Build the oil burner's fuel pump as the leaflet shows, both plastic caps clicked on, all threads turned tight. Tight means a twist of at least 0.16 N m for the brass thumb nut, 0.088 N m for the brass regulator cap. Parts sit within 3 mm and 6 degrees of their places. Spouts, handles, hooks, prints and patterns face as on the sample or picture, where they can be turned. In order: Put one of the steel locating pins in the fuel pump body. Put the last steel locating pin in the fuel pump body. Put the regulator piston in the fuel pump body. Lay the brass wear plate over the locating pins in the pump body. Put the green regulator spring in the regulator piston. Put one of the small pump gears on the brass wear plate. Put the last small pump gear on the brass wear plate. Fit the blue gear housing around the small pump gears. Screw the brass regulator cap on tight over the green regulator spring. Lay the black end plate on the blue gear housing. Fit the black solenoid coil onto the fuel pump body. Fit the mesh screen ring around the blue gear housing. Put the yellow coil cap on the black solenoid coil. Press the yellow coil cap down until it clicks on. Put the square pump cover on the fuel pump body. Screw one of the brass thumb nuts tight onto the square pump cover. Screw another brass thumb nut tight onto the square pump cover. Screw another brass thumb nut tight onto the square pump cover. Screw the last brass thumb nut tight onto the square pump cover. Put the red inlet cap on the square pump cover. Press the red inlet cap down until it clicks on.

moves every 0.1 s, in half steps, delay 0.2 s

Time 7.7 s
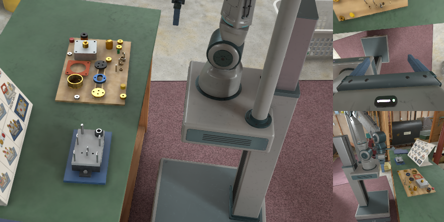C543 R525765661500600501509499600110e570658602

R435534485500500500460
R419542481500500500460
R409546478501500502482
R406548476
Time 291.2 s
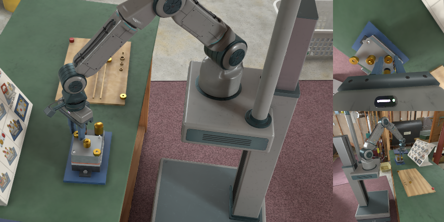C543 R449801533502600502419501559031e509686559

R499502503500382500500
R498504501500382500500
R499502498498384501500
R500502500498384501500
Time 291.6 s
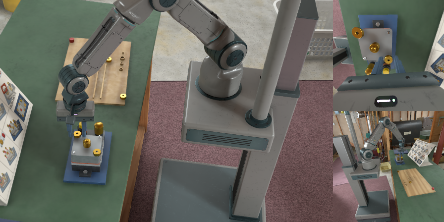C543 R448801533500600503402501481031e506685565

R500502500500384500500
R500502500500384500500e488500532
R500502500500384500500
R500502500498384501500
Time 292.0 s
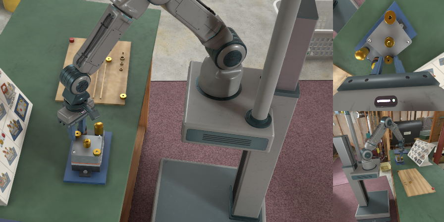C543 R448801533498600502447501415031e502685573

R500502500500386500500
R500502500500398500500
R500502500500414500500
R500502500498436501500
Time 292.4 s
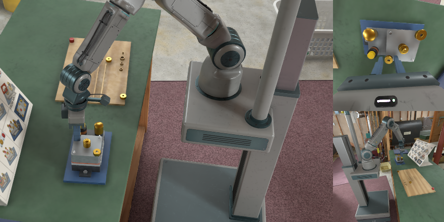C543 R448801533498600500524501403031e499687580

R500502500498456501500
R502502499500478500500
R500502500500492500500
R500502500
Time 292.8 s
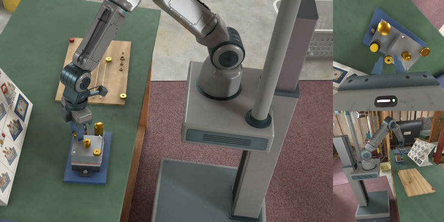C543 R448801533498600498561500421031e496688585

R500502500500500500480
hold
hold
hold
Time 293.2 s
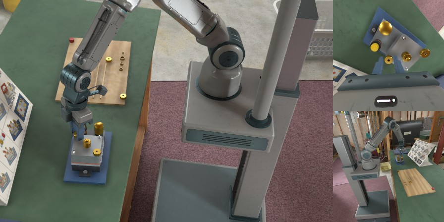C543 R448801533498600499563500422023e496688585

R500502500500508500500
R500504500500544500500
R501504502500584500500
R501504502500608500500
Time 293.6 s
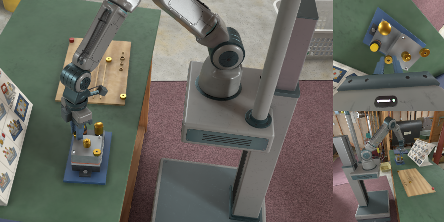C543 R448801533498600499559500419022e496688585

R501504502500612500500
R501504502500612500500
R501504502500612500500
R501502502500612500500
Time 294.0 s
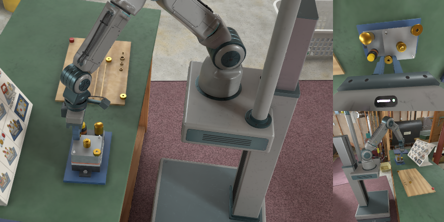C543 R448801533497600501489500401022e499686579

R501502502499612498500
R501502502499614498500
R500502500500614500500
R500502500502612499500
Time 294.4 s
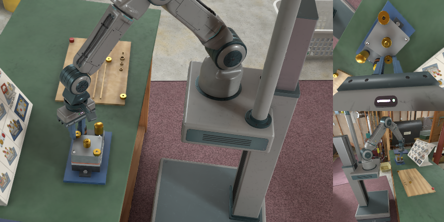C543 R448801533498600502429500430022e503685572

R500502500502612499500
R502502499501612497500e519500465
R502502499499612498500
R502502499499612498500
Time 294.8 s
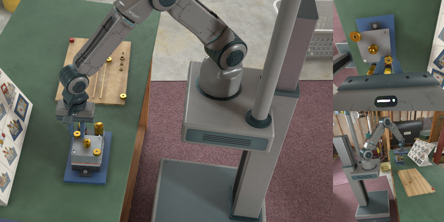C543 R448801533500600503401500512022e506685566

R502502499499612498500
R500502500499612498500
R500502500499612498500
R500502500499612498500
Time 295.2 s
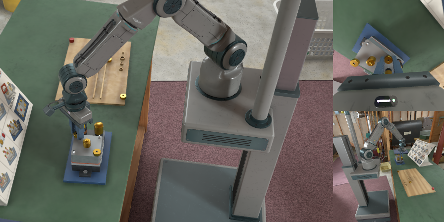C543 R449801533502600501438500579022e509686559

R500502500499612498500e518504468
R500502500499614498500
R500502500500614500500
R500502500500612500500
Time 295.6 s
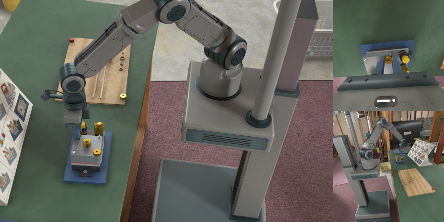C543 R449801533503600499512500599022e512687553

R500502500500612500500
R499502498499612498500
R499502498499614498500
R500504500500614500500e525514463
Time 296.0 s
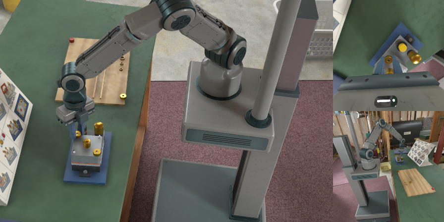C543 R449801533501600498579500562021e516688547

R500504500500614500500
R500504500500604500500
R500504500500588500500
R500504500500568500500
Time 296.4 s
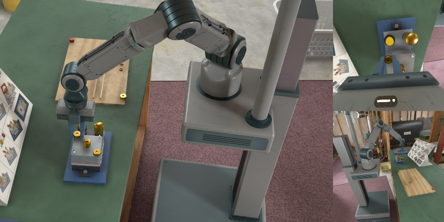C543 R448801533499600497599500490021e520691540

R500504500502548499500
R500502500499528498500
R500502500499514498500
R500502500500508500500
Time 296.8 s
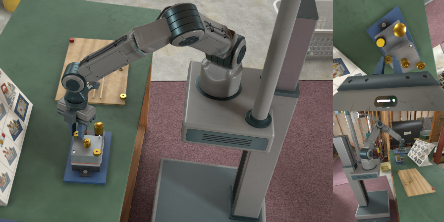C543 R448801533498600498588501452021e522693536

hold
hold
R500502500500506500510
R500502500500506500507
hold
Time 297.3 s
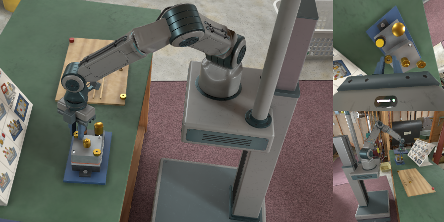C543 R448801533498600498587500450021e522694536

R501492502
R501480504500500500500
R502474518500496500500
R505476538500492500509
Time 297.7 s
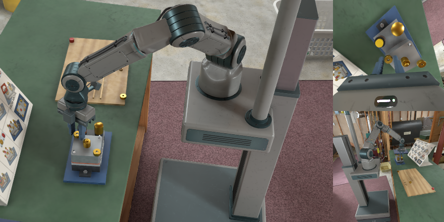C543 R448801533498600498586500448028e523693536

R507484568500488500500e502472529
R510490592500486500500
R512498609502484499500
R510504611502484499500
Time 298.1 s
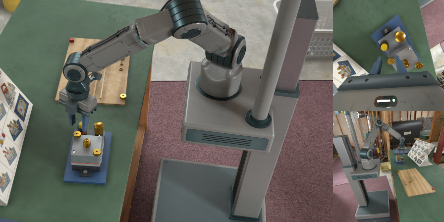C543 R449795540498600498588500453037e524689540

R510508611502482499500
R512510610499482498500
R513510612500482500500
R511512613502484499500
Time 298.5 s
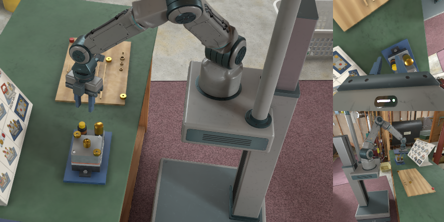C543 R452795562499600498593500463037e520683550

R512514610502484499500
R512514610502484499500
R513514612500482500500e474496552
R512516610502482499500e472500553
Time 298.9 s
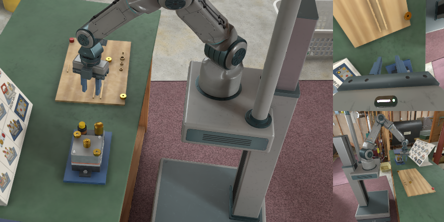C543 R454797585500600499597500475037e515680562

R510518611502484499500e470502558
R510518611502484499500e471502561
R513518612502482499500e469506562
R512520609502482499500e472508563
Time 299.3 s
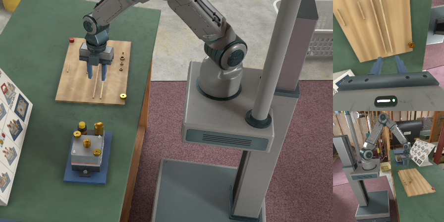C543 R457800607500600499599499487037e508680573

R512520609501482502500e473510567
R510522611501484502500
R512524609502484499500
R511524602502484499500
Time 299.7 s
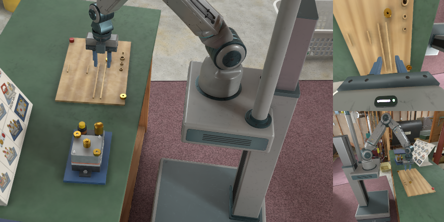C543 R459804630501600500600499499037e502682587

R510524586500486500500
R507520568501490502500
R504518545502492499500
R502514529
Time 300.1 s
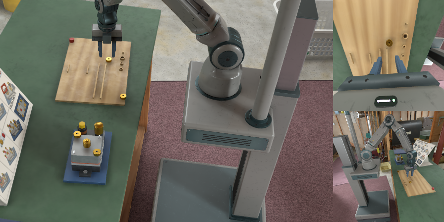C543 R462808650501600500599499510037e497686601

R501512515500498500500
hold
R500504500
hold
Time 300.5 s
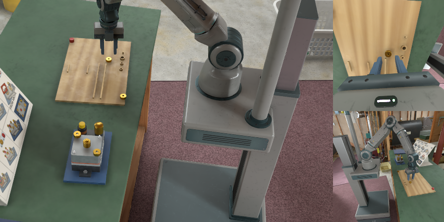C543 R462811657501600500599499514037e495689606

hold
hold
R501510502500508500500
R499520503501514502500
R499534503501514502500
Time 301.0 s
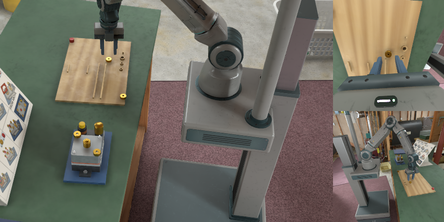C543 R462811657501600500599499514037e495689606

R500542500500510500500
R500538500
R498528501
R500516500
